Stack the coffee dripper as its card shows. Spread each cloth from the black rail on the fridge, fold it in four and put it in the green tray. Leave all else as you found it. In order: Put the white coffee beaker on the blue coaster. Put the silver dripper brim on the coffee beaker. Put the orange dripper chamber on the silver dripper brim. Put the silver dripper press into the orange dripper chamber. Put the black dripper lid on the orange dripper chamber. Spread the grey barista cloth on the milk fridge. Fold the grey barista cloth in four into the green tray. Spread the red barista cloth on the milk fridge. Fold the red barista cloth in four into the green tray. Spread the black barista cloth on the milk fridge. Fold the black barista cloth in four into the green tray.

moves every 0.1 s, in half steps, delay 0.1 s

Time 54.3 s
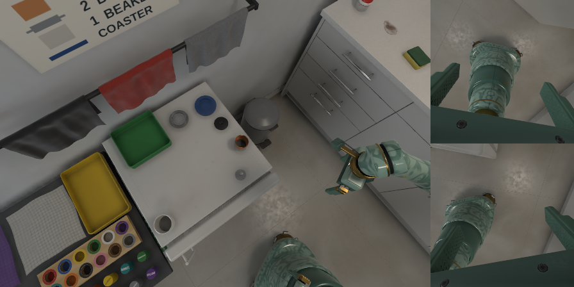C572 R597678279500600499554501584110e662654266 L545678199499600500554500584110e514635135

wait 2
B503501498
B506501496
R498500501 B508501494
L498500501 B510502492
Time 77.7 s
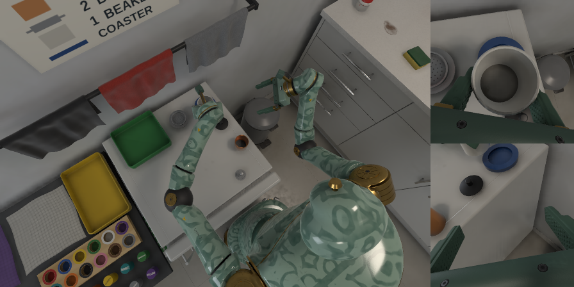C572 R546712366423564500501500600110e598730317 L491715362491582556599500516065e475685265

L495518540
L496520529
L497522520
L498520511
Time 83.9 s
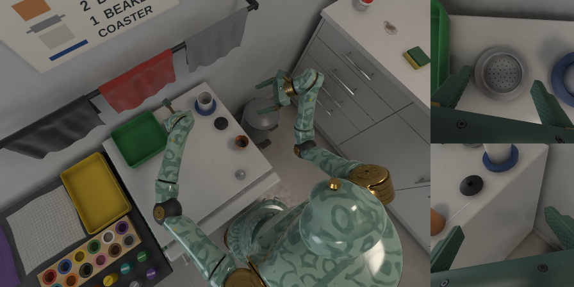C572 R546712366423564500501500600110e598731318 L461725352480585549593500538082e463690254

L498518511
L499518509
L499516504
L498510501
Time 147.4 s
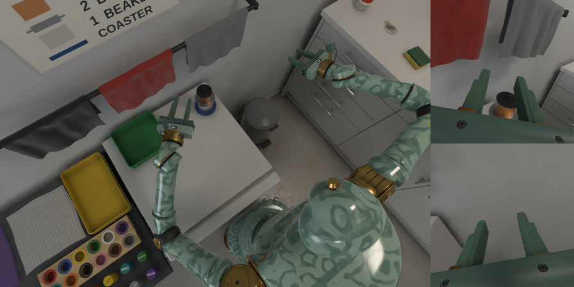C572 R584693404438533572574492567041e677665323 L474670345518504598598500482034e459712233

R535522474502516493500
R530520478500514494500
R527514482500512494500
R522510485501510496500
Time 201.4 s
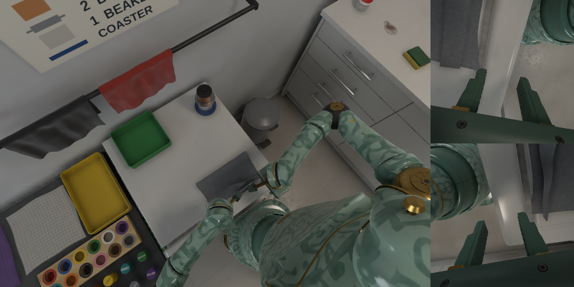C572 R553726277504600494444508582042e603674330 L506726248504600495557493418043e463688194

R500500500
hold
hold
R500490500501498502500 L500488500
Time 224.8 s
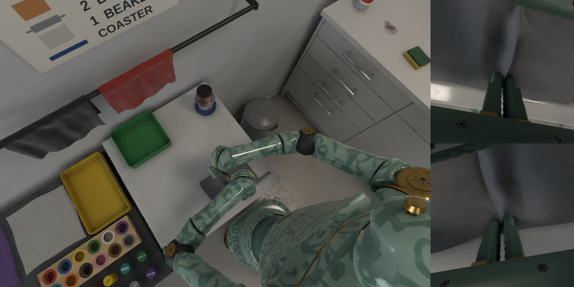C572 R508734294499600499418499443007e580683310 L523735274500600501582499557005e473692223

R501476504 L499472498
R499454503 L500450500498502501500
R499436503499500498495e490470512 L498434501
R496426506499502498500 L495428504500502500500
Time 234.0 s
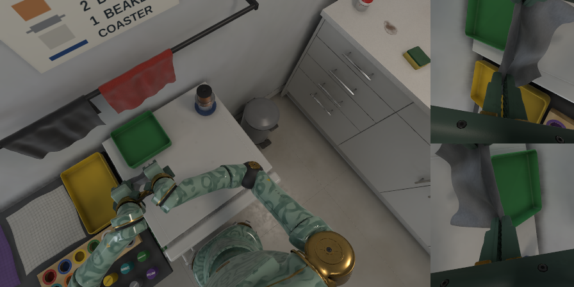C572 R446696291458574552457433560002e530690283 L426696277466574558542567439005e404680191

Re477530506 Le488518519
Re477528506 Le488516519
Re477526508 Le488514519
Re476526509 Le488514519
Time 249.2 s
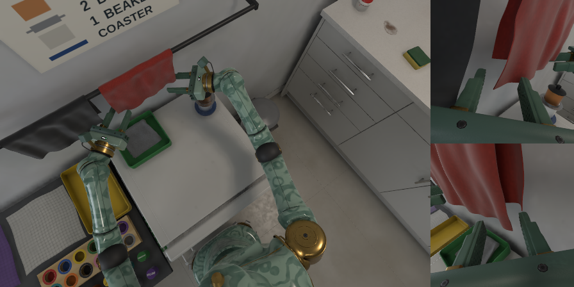C572 R460672362403520512513500599045e550699304 L422672336526504596596500474045e418702219

hold
R502498499500500500491 L502500499500500500497
R502496499500500500479 L501498502
L501498502
R501496497500500500488 L503498501502500499497
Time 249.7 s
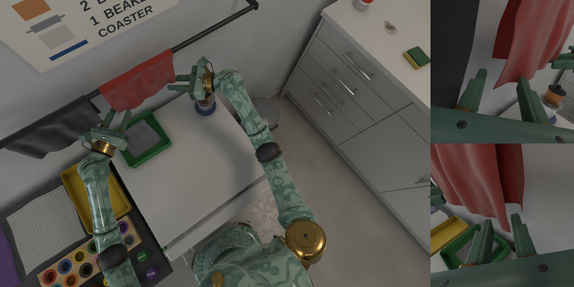C572 R461672362403520512513500599024e550699304 L422672337526504596596500474042e418702219

R499494498
R500494500500500500488 L501498502500500500497
hold
L502498499501500502497
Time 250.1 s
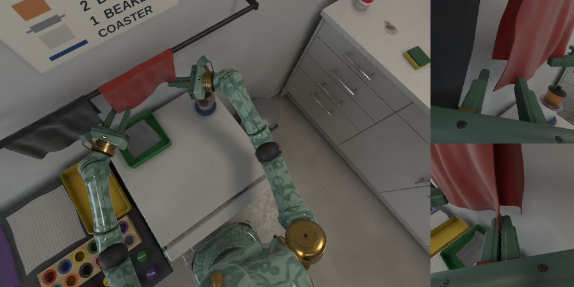C572 R460671362403521512513500599002e550698304 L422672337526503596596500473036e419701220

R501496497
L500498500500500500497
hold
L502498499500500500497
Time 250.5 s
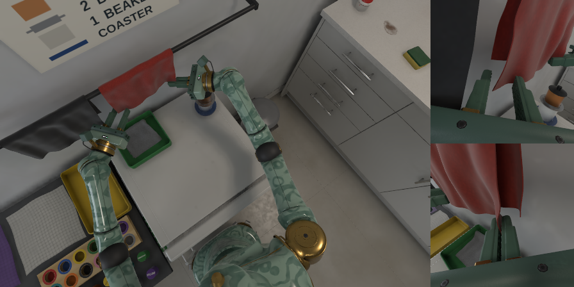C572 R460671362403521512513500599002e550698304 L422672338527503596596500473030e419701220

L501500497
L501500497500500500497
L499498498
L499498498500500500497
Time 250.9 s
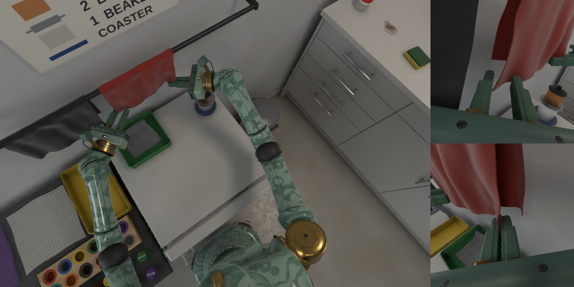C572 R461671362403521512513500599002e550698304 L423673338526503596596500473024e419701220

hold
L502498499500500500497
hold
L502498499500500500497
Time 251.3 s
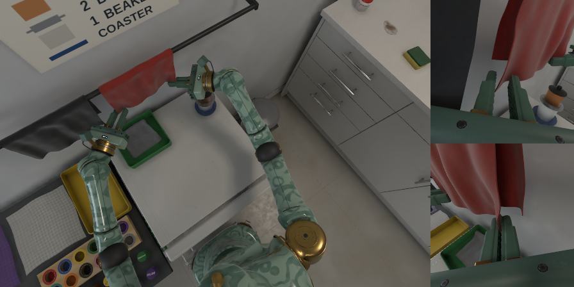C572 R460671362403521512513500599002e550698304 L423672338526503596596500473018e419701220

hold
L499498498500500500497
hold
L501498497500500500497
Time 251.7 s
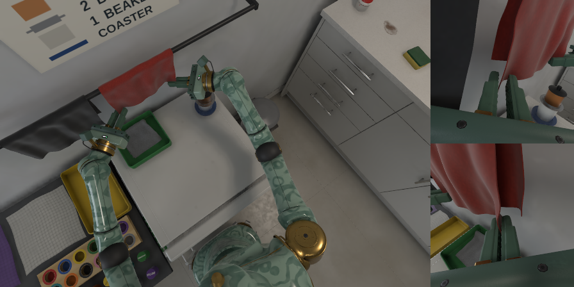C572 R461671362403521512513500599002e550698304 L422672338526504596596500473012e419701220

hold
L502500499500500500497
hold
L499498498
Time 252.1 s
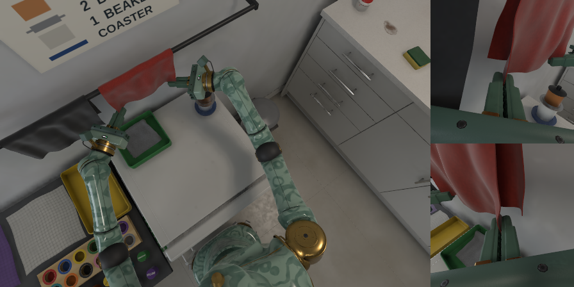C572 R461671362403521512513500599002e550698304 L423673338526504596596500473002e419701220

hold
hold
hold
L502498499
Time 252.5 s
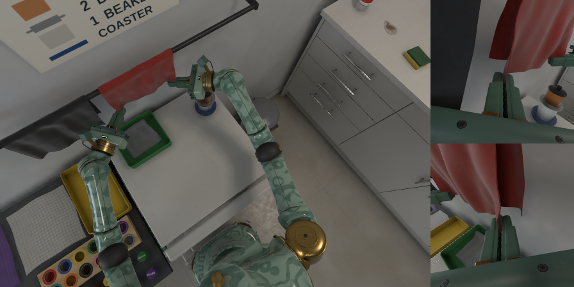C572 R461671362403521512513500599002e550698304 L422672338527504596596500473002e419701220

hold
hold
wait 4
R505496492 L505494492
R512490485501502502500 L511490483
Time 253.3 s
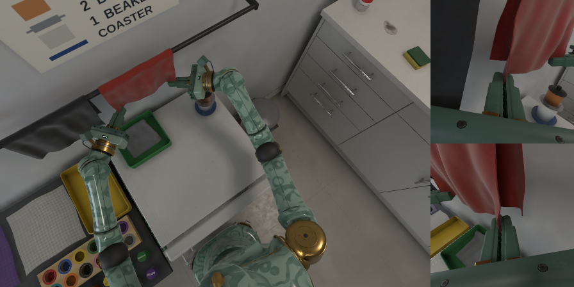C572 R461671361403521512513500599002e550699304 L423672337526504596596500474002e418702219

R517484477501502504500 L518484472498498501500
R521482469501500504500e519522493 L524478466496498501500
R524476461500500506500 L528474460496498501500
R527474458501500508500 L530472455496498501500
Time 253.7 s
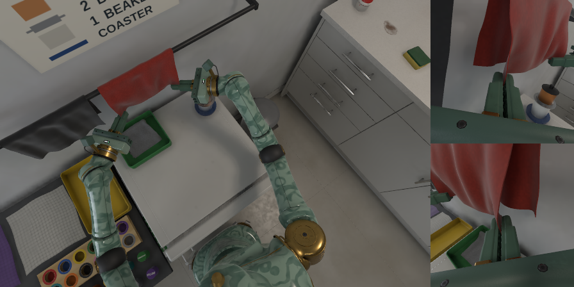C572 R465667355402517514514500599002e555703303 L428668330525506597597500475002e415704216

R528476460502500506500 L530472455496498501500
R527476463502500506500 L528474460496498501500
R522478467500500506500 L524478466496498499500
R518484472499500504500 L521480471496498499500
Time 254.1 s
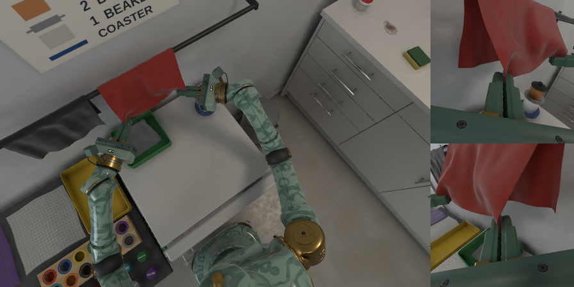C572 R471662346402512515515500599002e562707302 L434663321522509597597500477002e413704213

R513486478 L517482477
R511490483501500502500 L513488483498500501500
R507494491 L507492489
R503496497501500502500
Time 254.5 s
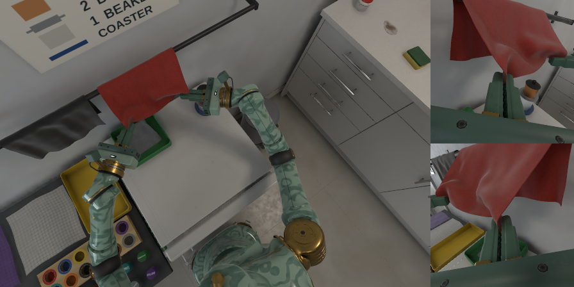C572 R473660343402511515515500599002e565708302 L436660317522511597598500478002e412704212

hold
hold
hold
R501494497 L503494497
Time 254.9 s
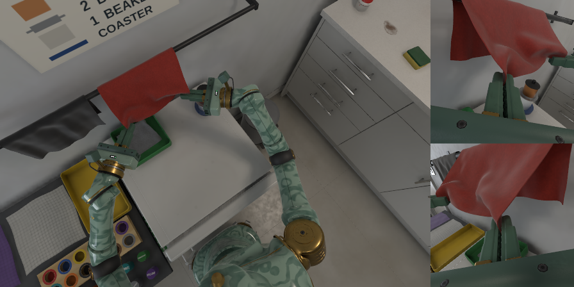C572 R473660343402510515515500599002e565708302 L436660317522511597598500478002e412703212

R501482496e515476501 L503482497e501482496
R502466495e527452499 L503466497501500502500e498460490
R507452495e525440497 L504454494e497444486
R504446494e518436498 L502448495e498438488
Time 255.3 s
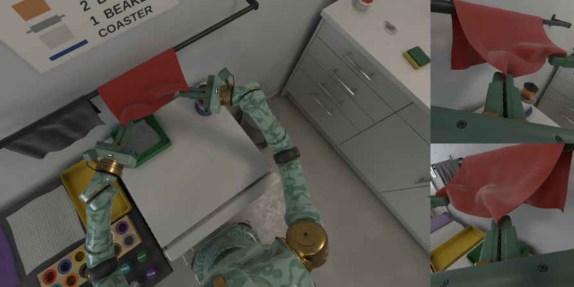C572 R474653342402510515515500599002e569699302 L437653317522510597598501478002e412695211

R499452498e513440495 L499452498e500442489
R500458500503500501500e508448493 L500458500e504448488
R502456499e507450491 L501456497e505448490
R501458497500500500500e505450492 L501458497e505450490
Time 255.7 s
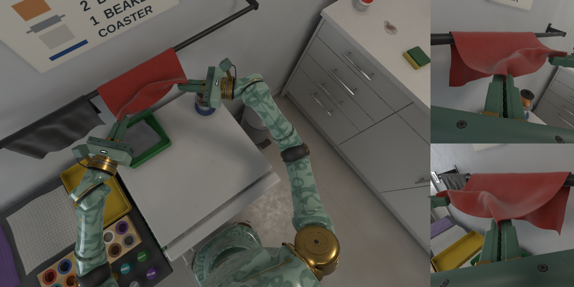C572 R474643342402510515515499599002e571686301 L437643317522510597598500478002e412683209

R502460499e504450492 L499460498e505452490
R500464500e504454492 L498464501e505454490
R500464500e504454492 L500464500e505454490
R500462500e502452493 L500462500e505452492
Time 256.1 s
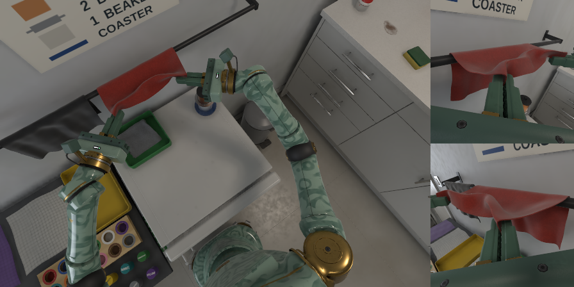C572 R474634342402510515515499599002e572675299 L437634317522510597598500478002e414672207

R500464500e502454493 L500462500e505454492
R500468500e502458493 L500468500e505458492
R500478500e503464490 L500478500e505464490
R498492501499500498500 L498494501e502480493
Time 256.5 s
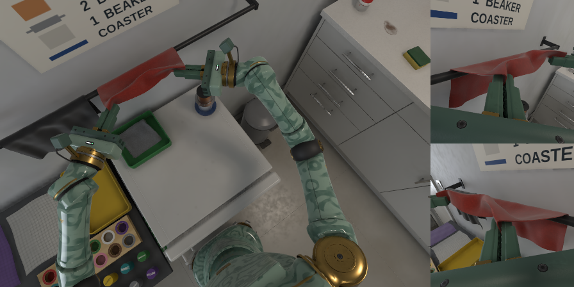C572 R474628343402510515515499599002e572666297 L437627317522511597598500478002e415662205

hold
hold
L500494500
hold
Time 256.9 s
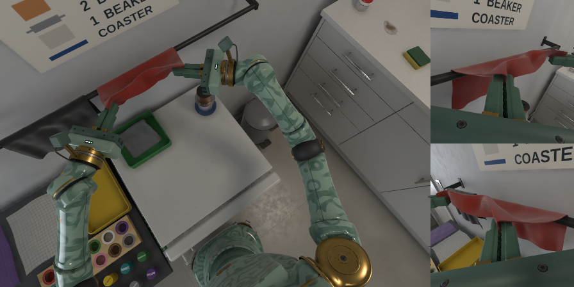C572 R473628343402511515515500599002e572665297 L436628318522511597598500478002e415662204

hold
hold
hold
hold
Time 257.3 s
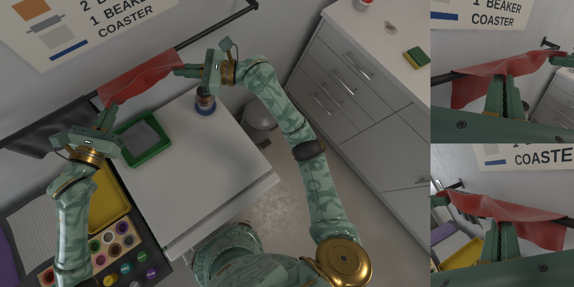C572 R473628343402511515515500599002e572665297 L436628317522511597598500478002e415662204

hold
hold
hold
hold
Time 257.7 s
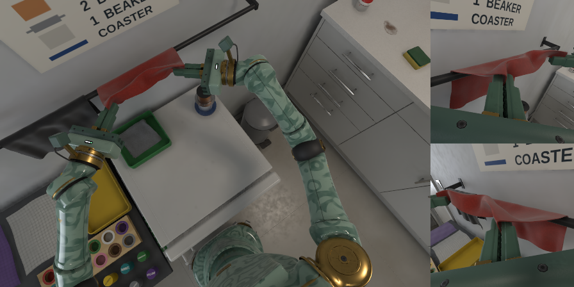C572 R473628343402511515515500599002e572665297 L436628317522511597598500478002e415662204

hold
hold
hold
hold
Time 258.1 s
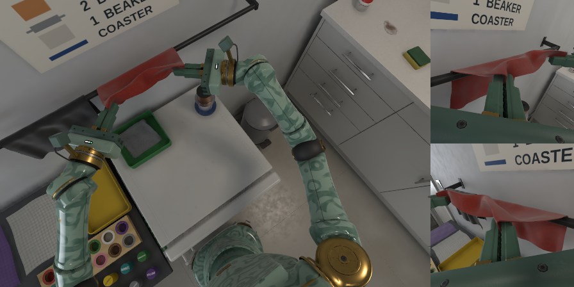C572 R473628343402511515515500599002e572665297 L436627317522511597598500478002e415662204

hold
hold
hold
hold
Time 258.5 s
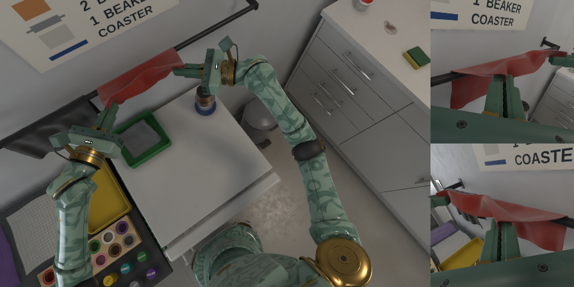C572 R473628343402511515515500599002e572665297 L436627317522511597598500478002e415662204

R509492488500502500500 L507492489499498498500
R516482479499504498500 L515484477497496499500
R523474468499504496500 L522474467496494501500
R527468458498506494500 L528468460494494502500
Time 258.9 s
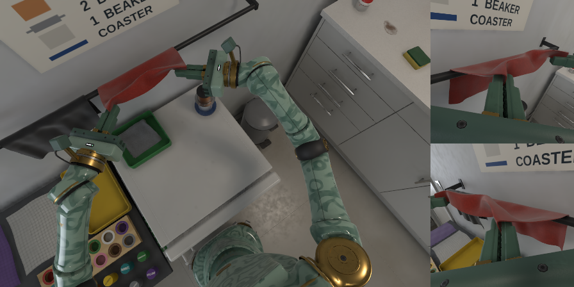C572 R476625339402512517517500599002e576664297 L439624313519512597598500481002e414661204

R532464454498506494500 L530466455492494501500
R533462452500506494500 L533464452492494501500
R533464450499506492500 L535466451492494503500
R535466449497506492500 L535468451492494501500
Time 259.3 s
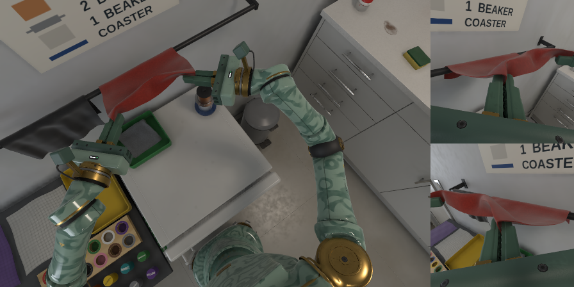C572 R483617328404517522522500597002e585658297 L447617303514518597599500486002e412656203

R537468448497506491500 L535470449490494502500
R532472448498504490500 L533474450490494502500
R523486451498502488500 L525488452488496502500
R508506459496502484500 L510504458484498504500
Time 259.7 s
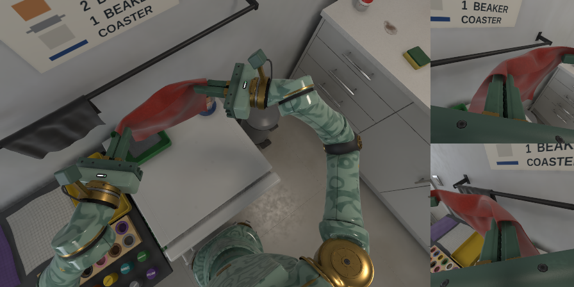C572 R490612317407525525526500597002e592650297 L453612292510525596600500490002e410648203

R490530467496500482500 L492528467482502502500
R474546475496496482500 L476548475481504501500
R465554485494496483500 L467558484482504502500
R463558492495496485500 L464560494484504502500
